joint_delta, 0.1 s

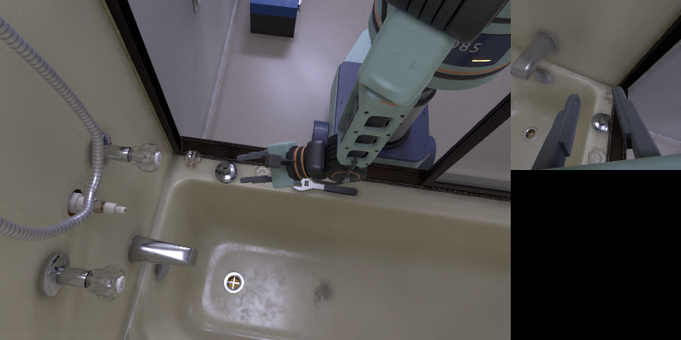R joints 28 82 -1 99 -121 61 -30, 418 -420 642, 3 -88 -47, -84 -28 47, 37. Torso joints 141. Camera 730 -337 1373, -40 -6 -92, -15 99 0

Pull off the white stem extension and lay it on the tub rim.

R455497468475523550422497
